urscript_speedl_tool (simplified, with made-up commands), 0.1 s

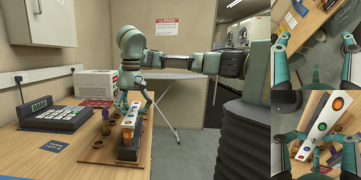R -18 195 466, -2 100 0, -99 -2 13, 41, tips 0 -33 133, 22 15 132, -21 14 132. L 263 43 71, -68 68 27, 41 4 91, 142, tips 0 82 147, 71 -41 147, -71 -41 147. Base. Camera 308, 0 23 97, 100 0 0

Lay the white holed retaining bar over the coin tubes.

right: speedl(in_tool([0.000, 0.000, 0.000, 0.00, 0.00, 0.00]), a=5)
right: rq_move(208)
right: set_thumb([0.000, 0.000, 0.000])
right: set_index([0.000, 0.000, 0.000])
right: set_middle([0.000, 0.000, 0.000])
left: speedl(in_tool([0.000, 0.000, 0.000, 0.00, 0.00, 0.00]), a=5)
left: rq_move(0)
left: set_thumb([0.000, 0.000, 0.000])
left: set_index([0.000, 0.000, 0.000])
left: set_middle([0.000, 0.000, 0.000])
set_base([0.000, 0.000, 0.00])
